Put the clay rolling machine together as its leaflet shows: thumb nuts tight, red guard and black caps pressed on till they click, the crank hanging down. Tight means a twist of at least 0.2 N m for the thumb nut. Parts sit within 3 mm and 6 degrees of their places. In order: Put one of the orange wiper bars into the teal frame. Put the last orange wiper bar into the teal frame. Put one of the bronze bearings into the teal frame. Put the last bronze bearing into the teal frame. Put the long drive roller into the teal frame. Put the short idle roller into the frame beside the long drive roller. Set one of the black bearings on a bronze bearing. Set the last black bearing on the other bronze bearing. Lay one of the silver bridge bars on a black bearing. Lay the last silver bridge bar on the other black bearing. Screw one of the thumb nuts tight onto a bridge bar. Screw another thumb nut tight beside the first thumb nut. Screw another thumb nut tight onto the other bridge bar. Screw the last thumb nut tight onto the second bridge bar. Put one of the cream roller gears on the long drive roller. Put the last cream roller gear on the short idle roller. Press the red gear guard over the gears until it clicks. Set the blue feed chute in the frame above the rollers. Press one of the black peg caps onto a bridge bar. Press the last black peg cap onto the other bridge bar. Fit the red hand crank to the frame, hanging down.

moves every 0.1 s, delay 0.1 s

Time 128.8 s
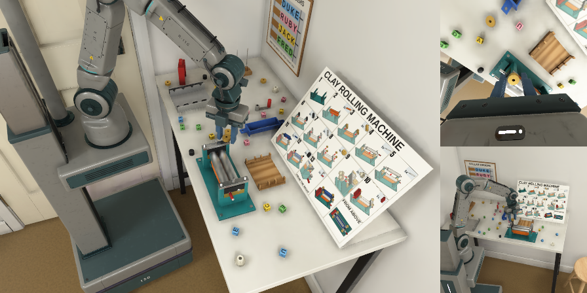C546 R501675424499600500593501463033e433572456

R500500500
hold
R500500500500503500500
R500500500500517500500
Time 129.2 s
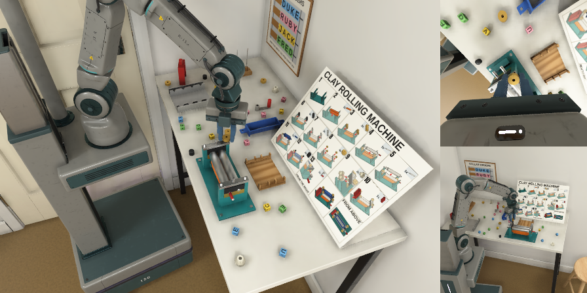C546 R501674424499600500598501481024e433572456

R500500500500532500500
R500500500500545500500
R500500500500552500500
R500500500500555500500
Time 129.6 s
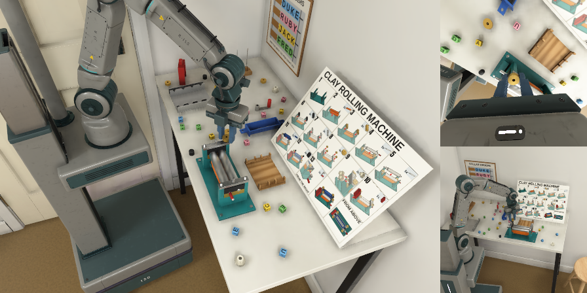C546 R501675424499600500582501442024e433572457

R500500500500556500500
R499500500500556500500
R499500500500556500500
R499500500500556500500
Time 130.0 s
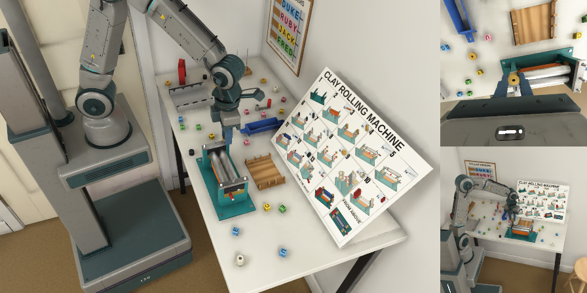C546 R502675424500600500513500401024e434572460

R499500500500556500500e506503512
R499500500500556500500
R499500501500556500500
R499500501500556500500
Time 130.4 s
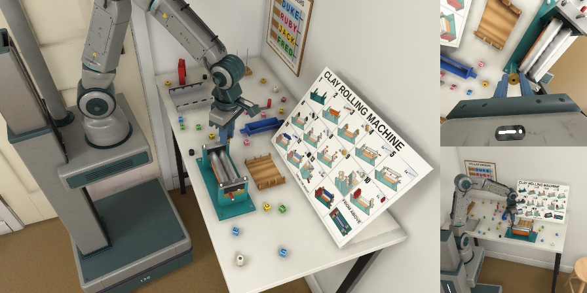C546 R501675424500600500435500424024e436573465

R499500501501556500500
R499500501501556500500
R500501501500556501500
R500501501500556500500e511508519
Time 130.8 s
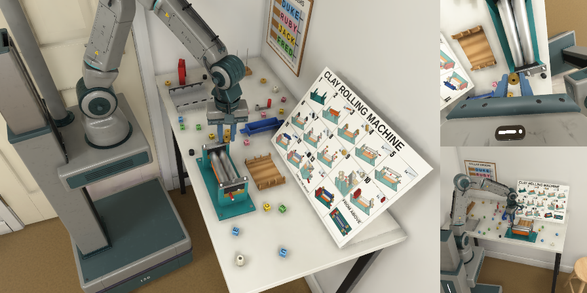C546 R501675424499600500400499497024e439575470

R500501501500556500500
R500501501500556500500
R500501501500555500500
R500501501500555500500
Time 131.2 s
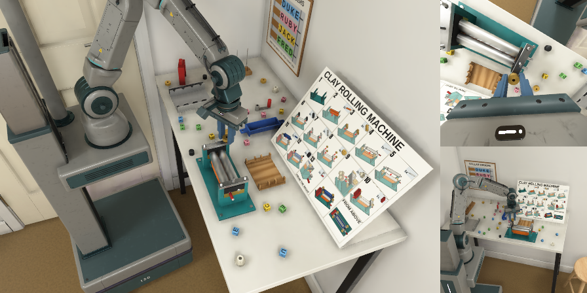C546 R501675424499600500431499572024e443579478

R501501501500554500500
R501501501500547500500e516516521
R501501501500536500500
R501501501500520500500
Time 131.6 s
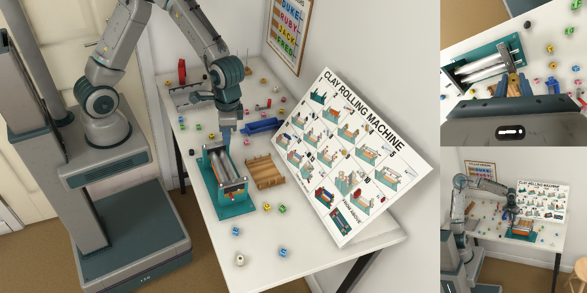C546 R501674424499600500501500600024e449584487

R501501501500507500500
hold
hold
R500500500500500500500
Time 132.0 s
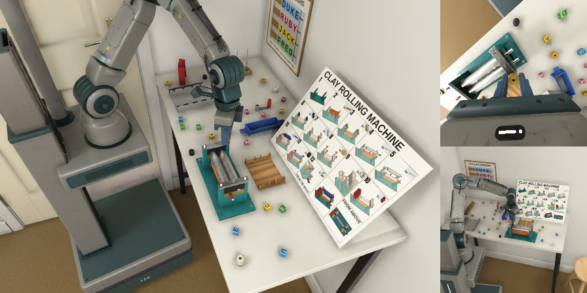C546 R501674424499600500520500598024e450586489

hold
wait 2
R501500501500483500515
R501501501500465500509
R500500500500454500500
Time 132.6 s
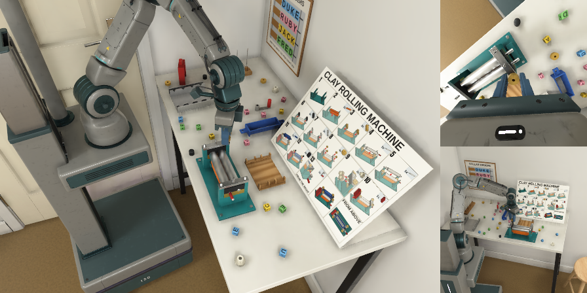C546 R501675424499600500511500599039e450585488

R500500499500448500500
R500500499500445500500
R500499499500444500500
R500499500500444500500
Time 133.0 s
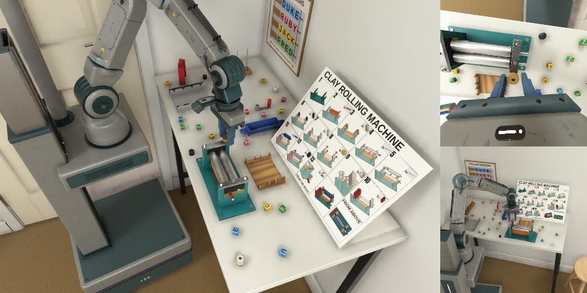C546 R501675424499600500440499580033e444579479

R500500500500444500500
R500500500500444500500
R500500500500444500500
R500499500500445500500
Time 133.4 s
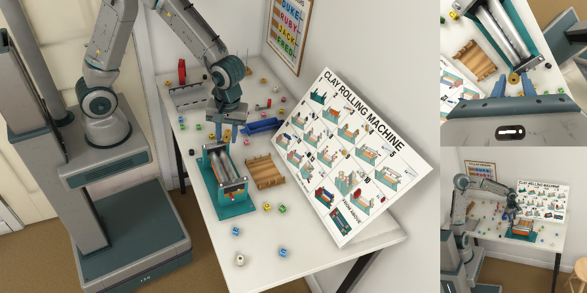C546 R501675424499600500400499509033e439575471

R500500500500445500500
R500500500500444500500
R500500500500444500500
R500500500500444500500
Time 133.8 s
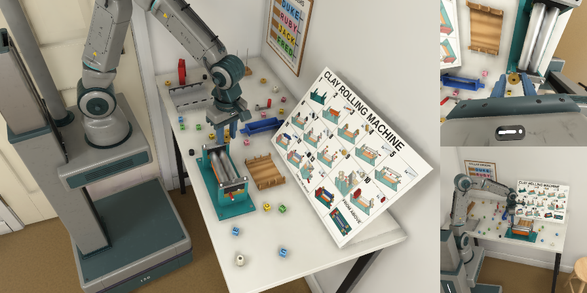C546 R501675424500600500426500433033e436573465

R500500500500444500500
R500499500500444500500
R500500500500444500500
R500500500500444500500
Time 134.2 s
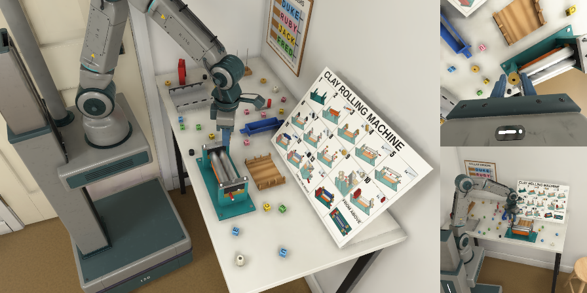C546 R501675424500600500500500400033e434572460

R500500501500445500500
R500499500500445500500
R500500500500446500500
R500500500500453500500
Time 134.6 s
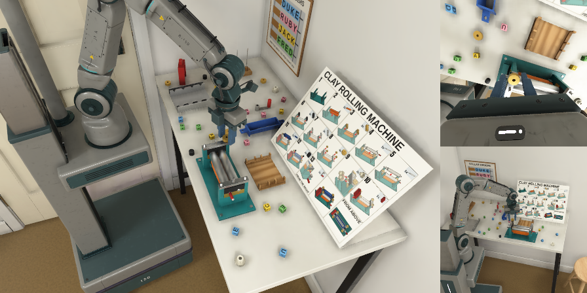C546 R501675424499600500574501433033e433572457

R500500500500464500467
R500500500500479500500
R500500500
hold
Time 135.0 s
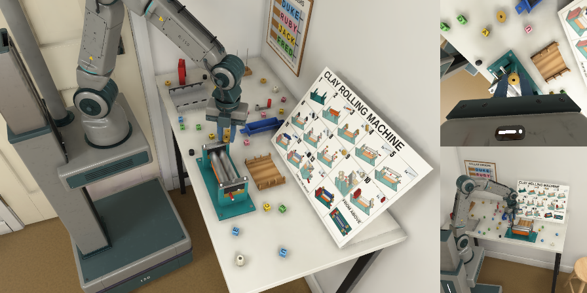C546 R501675424499600500598501481024e433572455

R500500500500503500500
R500500500500517500500e502500506
R500500500499532500500
R500500500499545500500
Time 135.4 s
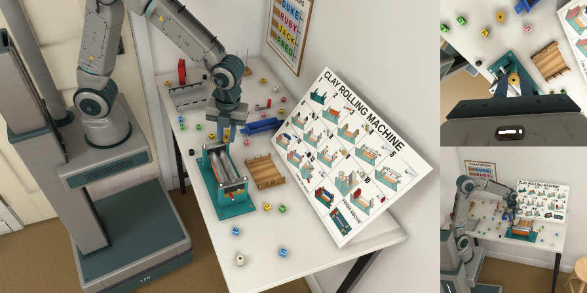C546 R501675424499600501596501471024e433572456

R500500500500552500500
R500500500500555500500
R500500500500556500500
R500500500500556500500
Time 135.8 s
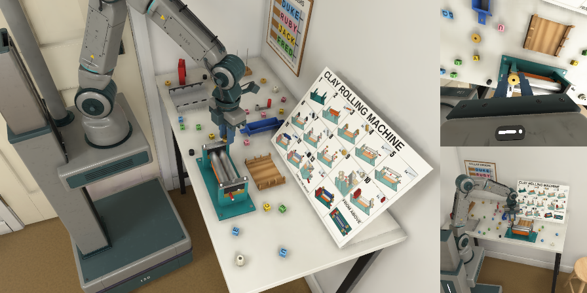C546 R501675424499600500552500415024e434572459

R500500500500556500500
R500500500500556500500
R499500500500556500500
R499500501500556500500
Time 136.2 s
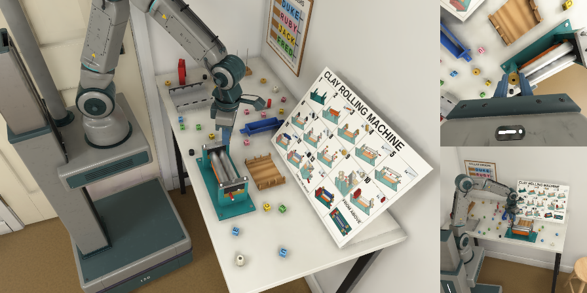C546 R501675424499600500472500404024e436573462

R499500501500556500500e506503513
R499500501500556500500
R500500501500556500500
R500500501500556500500
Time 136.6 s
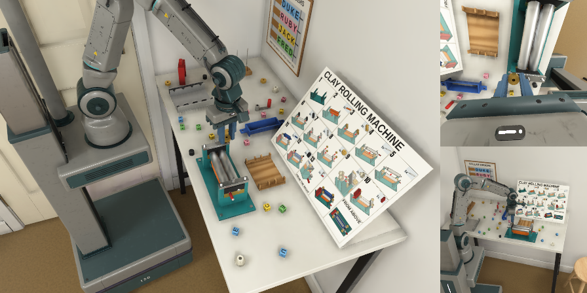C546 R501675424499600500410499457024e438574467

R500500501500556500500
R500500501500556500500
R500500501500556500500e511509520
R500501501500556500500
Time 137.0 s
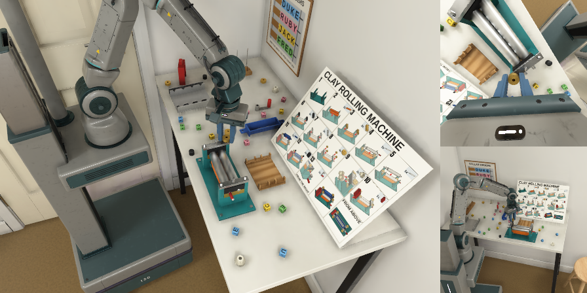C546 R501675424499600500407499538024e441576473

R500501501500556500500
R500501501500556500500
R500501501500554500500
R501501501500546501500
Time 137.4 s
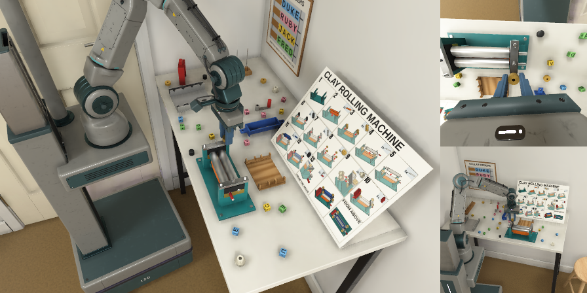C546 R501675424500600500466500594024e446581482

R501501501500533501514
R501501501500504500509
R499500500500475500500
R498499498500456500500
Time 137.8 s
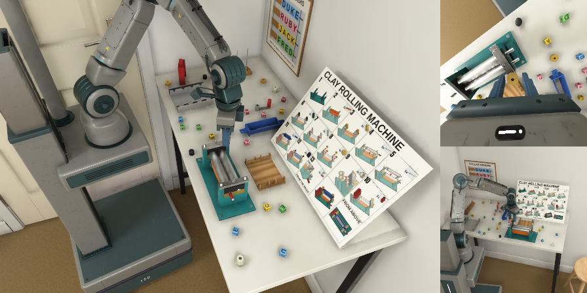C546 R502675424499600500508500600033e449585487

R500500499500448500500
R501500500500445500500
R500499500500444500500
R500499500500444500500
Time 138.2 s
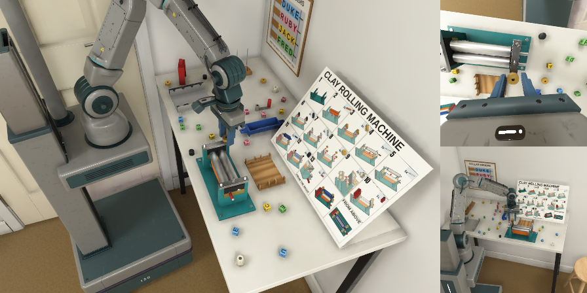C546 R501675424499600500440499580033e444579479

R500500500501444500500
R500500500501444500500
R500500500500444500500
R500500500500445500500
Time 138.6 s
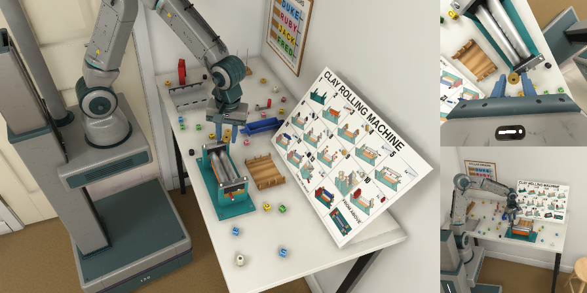C546 R501675424499600500400499509033e439575470

R500500500500445500500e495497490
R500500500500444500500
R500500500500444500500
R500499500500444500500
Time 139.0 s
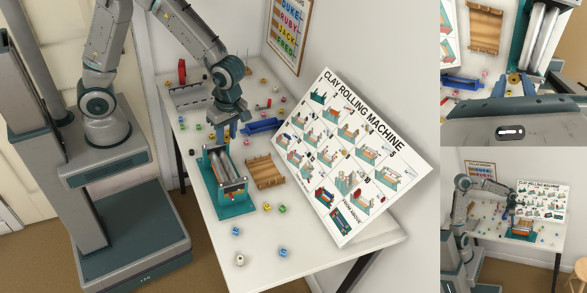C546 R501675424499600500426499433033e437573465

R500499500500444500500
R500500500500444500500
R500500500500444500500
R500500500500444500500
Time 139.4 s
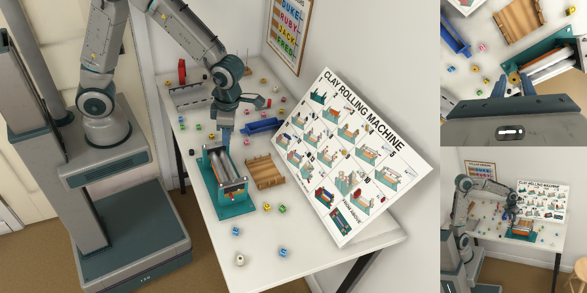C546 R501675424499600500500500400033e435572461

R500500500500445500500
R500500500500445500500
R500500500500446500500
R500500500500453500500
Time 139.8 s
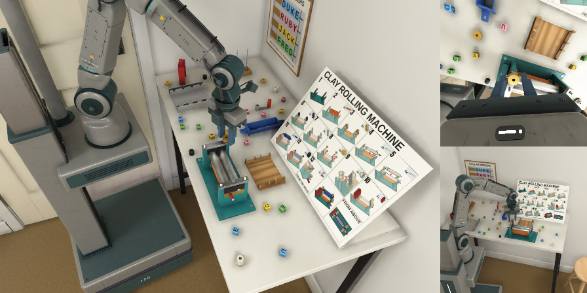C546 R501675424500600500574500433033e433572457

R500500500500464500500
R500500501500479500500
hold
R500500500
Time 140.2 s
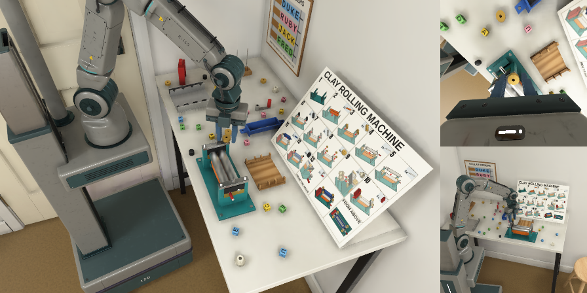C546 R501675424499600500598501480033e433572455

hold
R500500500500500500467
hold
R500500500500503500500
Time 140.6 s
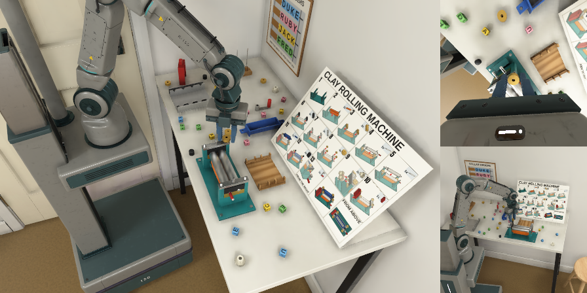C546 R501675424499600500598501481024e433572455

R500500499500517500500
R500500499500532500500
R500500499500545500500
R500500500500553500500
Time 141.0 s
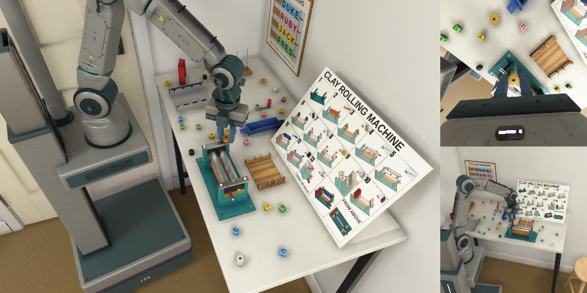C546 R501675424499600500591501458023e433572456

R500500500500556500500e504502510
R500500500500556500500
R499500500500555500500
R499500500500555500500
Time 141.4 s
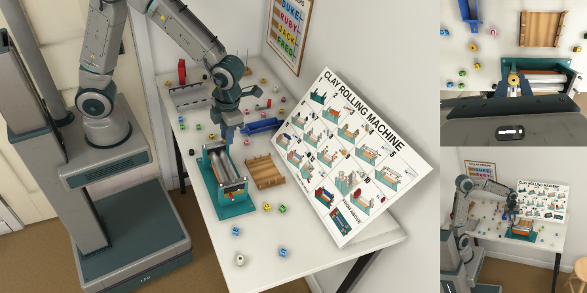C546 R502675424499600500533500405023e434572459

R499500500500556500500
R499500500500556500500
R499500500500556500500
R499500500500556500500
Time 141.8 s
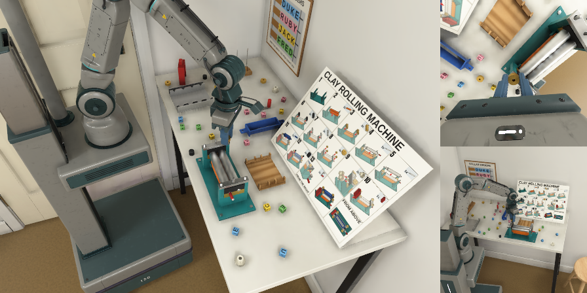C546 R501675424499600500452499412023e436573463

R499500501501556500500e507504514
R499500501501556500500
R499500501500556500500
R499500501500556500500
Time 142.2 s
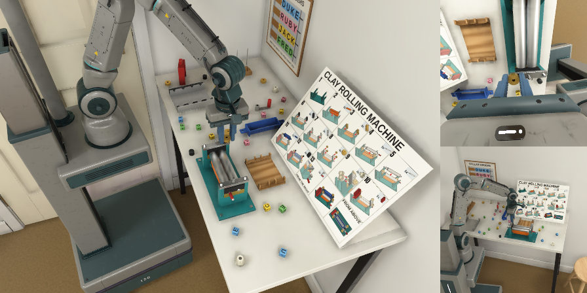C546 R501675424499600500403499476023e438575468

R500500501500556500500
R500500501500556500500
R500500501500556500500
R500500501500556500500
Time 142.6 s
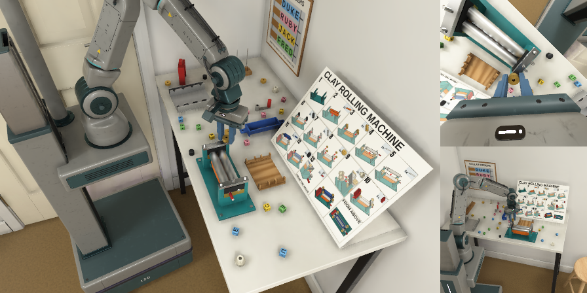C546 R501675424499600500417499556023e442577475

R500500501500556500500e516514523
R500500501500554500500
R500500501500546500500
R500500501500533500514
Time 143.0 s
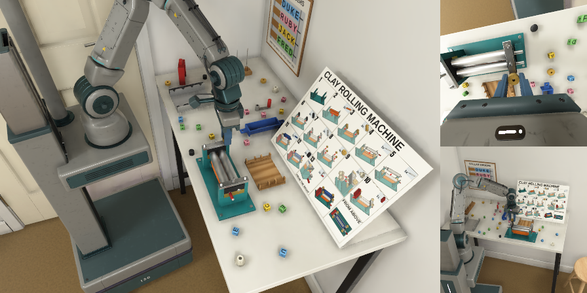C546 R501675424500600500485500599023e447582484

R500500500500504500510
R500500500500475500500
R500500499500456500500
R500500499500448500500
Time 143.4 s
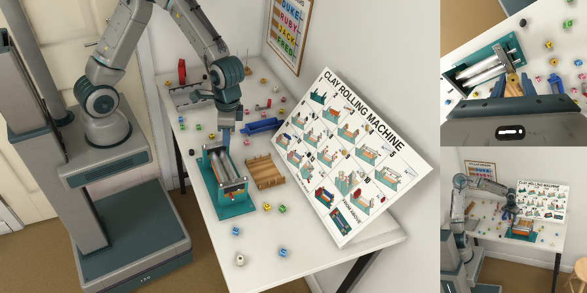C546 R501675424500600500496500600033e448583485

R500500499500445500500
R500500500500444500500
R500499500500444500500
R500499500500444500500
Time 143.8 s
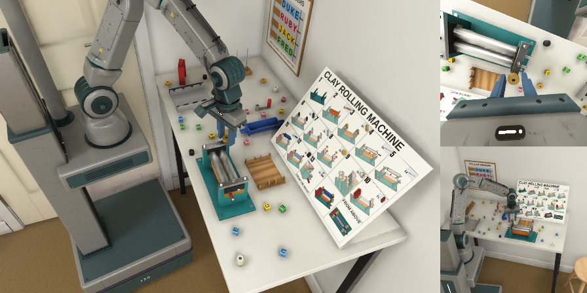C546 R501675424499600500425499566033e442578476

R500500500500444500500
R500500500500444500500
R500500500500444500500
R500500500500444500500
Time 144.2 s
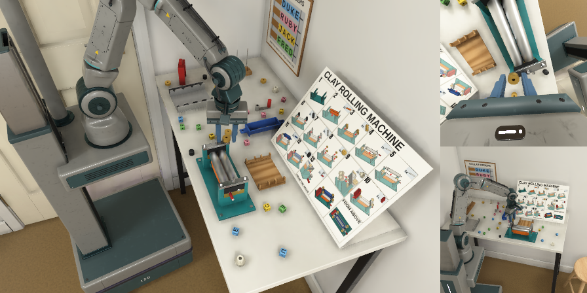C546 R501675424499600500401499489033e439574468

R500500500500445500500
R500499500500445500500
R500500500500444500500
R500500500500444500500
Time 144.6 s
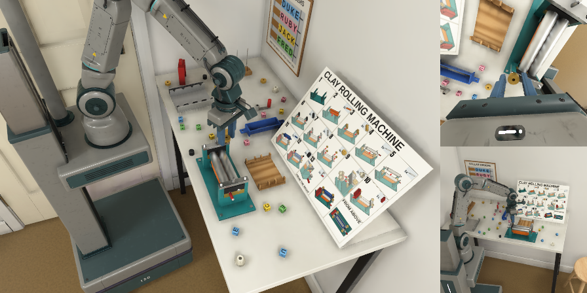C546 R501675424499600500441499419033e436573463

R500500500500444500500
R500500500500444500500
R500500500500444500500
R500500500500444500500
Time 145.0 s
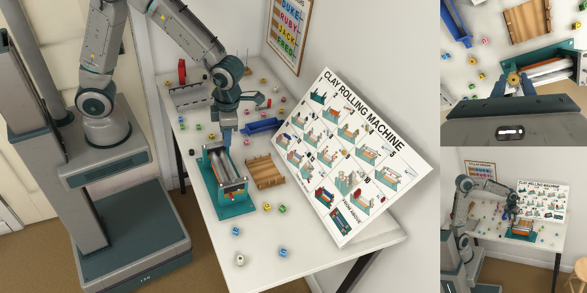C546 R501675424499600500521500402033e434572459

R500500500500444500500
R500500500500446500500
R500499500500454500500
R500499500500464500467
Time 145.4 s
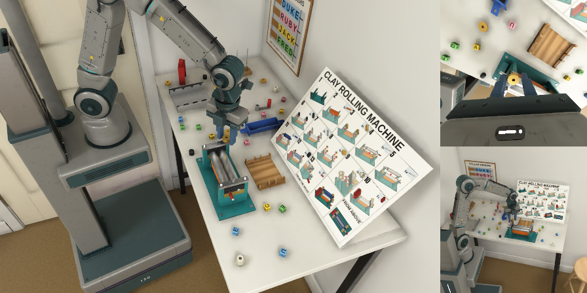C546 R501675424499600500586501449033e433572456

R500500500500480500500e500500502
R500500500500493500500
hold
R500500500500503500500
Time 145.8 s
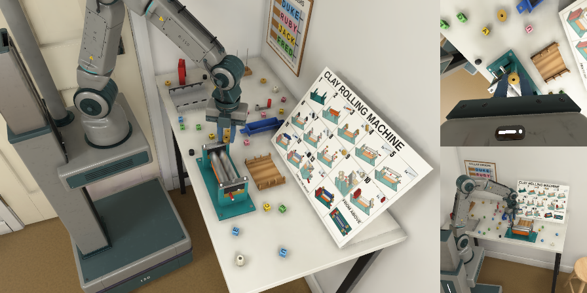C546 R501675424499600500598501481024e433572456

R500500500500517500500
R500500500500532500500
R500500500500545500500
R500501500500552500500
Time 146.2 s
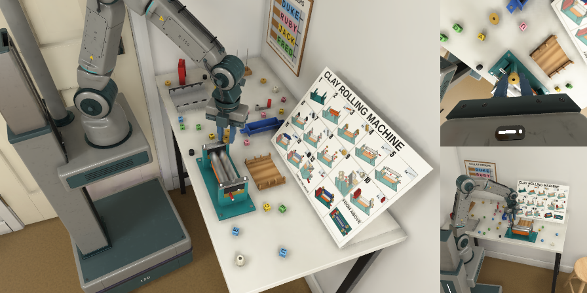C546 R501675424499600500591501458024e433572456

R500501500500555500500
R500501500500556500500
R500501500500556500500
R500501500500556500500
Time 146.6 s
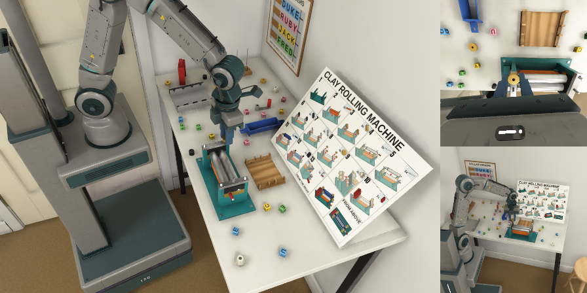C546 R501675424499600500533500406024e434572459

R500501500500556500500
R500501500500556500500
R500501500500556500500
R500501500500556500500e507504513
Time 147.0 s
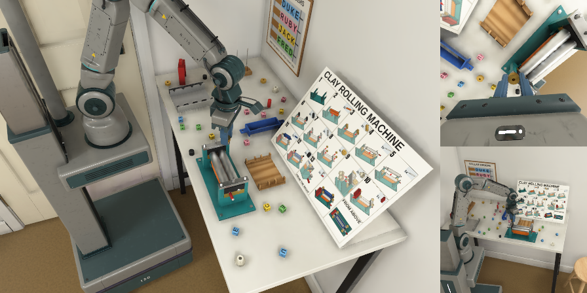C546 R501675424499600500452500412024e436573462

R500501500500556500500
R500501500500556500500
R500501500500556500500
R500501500500556500500
